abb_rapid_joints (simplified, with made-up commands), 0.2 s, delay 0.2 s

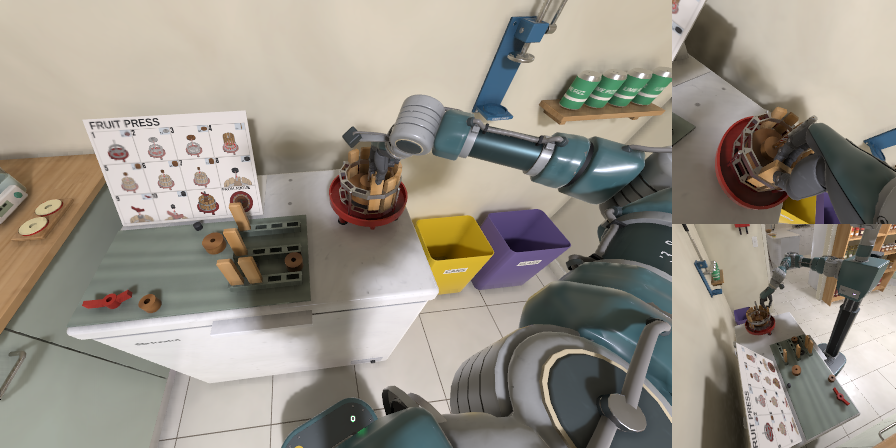R joints 90 82 -89 119 56 -71 64, 506 -351 196, 3 0 -100, 93 -36 2, 7, tips 15 36 124, 23 57 126, 6 58 125, -10 40 61, -20 38 54. Torso joints 737. Base. Camera 121 -40 603, 57 -29 -77, -46 -89 0
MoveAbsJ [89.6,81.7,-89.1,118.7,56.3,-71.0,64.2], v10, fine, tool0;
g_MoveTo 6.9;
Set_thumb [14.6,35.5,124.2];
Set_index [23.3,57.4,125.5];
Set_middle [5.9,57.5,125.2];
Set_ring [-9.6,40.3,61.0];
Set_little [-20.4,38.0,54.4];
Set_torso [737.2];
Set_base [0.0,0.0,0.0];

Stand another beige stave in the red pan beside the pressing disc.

MoveAbsJ [89.2,81.7,-92.7,118.7,53.5,-68.1,66.4], v80, fine, tool0;
g_MoveTo 0.0;
Set_thumb [16.8,52.7,117.9];
Set_index [21.8,49.0,122.7];
Set_middle [5.5,49.4,121.6];
Set_ring [-9.7,40.4,61.0];
Set_little [-19.8,38.0,54.2];
Set_torso [735.7];
Set_base [0.0,0.1,0.0];
